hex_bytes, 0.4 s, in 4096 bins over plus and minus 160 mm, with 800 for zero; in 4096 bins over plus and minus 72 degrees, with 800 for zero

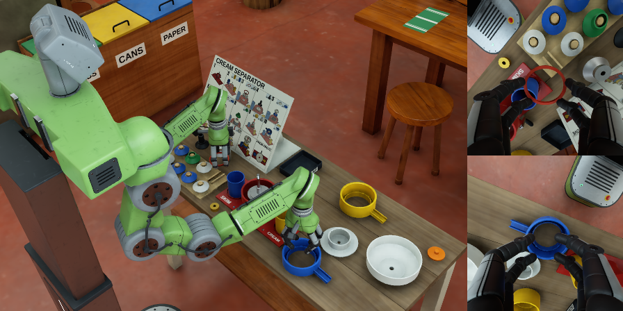R 107 1314 1028, 0 100 0, -91 0 42, 30, tips 19 -23 146, 18 23 147, -18 23 147, -18 -23 146. L -134 1302 1408, 1 100 1, 5 -1 100, 62, tips 19 39 147, 18 -39 146, -18 -29 146, -18 28 146. Base. Camera 2174, -5 68 74, 100 7 0

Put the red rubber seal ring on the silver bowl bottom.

800800800800800800C3A80080080080080080080080080080080080050A54D5528008008009F6800800800800800800800800800800800800800800800
